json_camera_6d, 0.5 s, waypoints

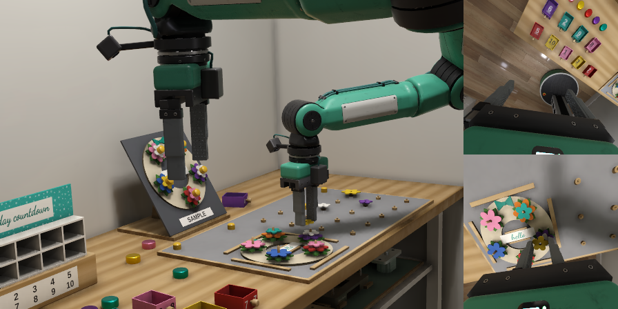R 154 131 1543, 4 98 19, 64 -18 75, 32. L -54 7 928, 4 98 18, 19 -19 96, 110. Base. Camera 483, -4 -98 -18
{"right": {"position": [0.154, 0.131, 1.543], "rotation": [-0.771, -0.089, 0.631, 0.635, -0.175, 0.752], "gripper": 0.032}, "left": {"position": [-0.054, 0.007, 0.928], "rotation": [-0.981, 0.006, 0.192, 0.188, -0.187, 0.964], "gripper": 0.110}, "base": [0.000, 0.000, 0.000]}

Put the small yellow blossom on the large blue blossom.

{"right": {"position": [0.097, 0.153, 1.450], "rotation": [-0.819, -0.071, 0.570, 0.572, -0.177, 0.801], "gripper": 0.028}, "left": {"position": [-0.054, 0.007, 0.928], "rotation": [-0.981, 0.005, 0.192, 0.188, -0.187, 0.964], "gripper": 0.110}, "base": [0.000, 0.000, 0.000]}
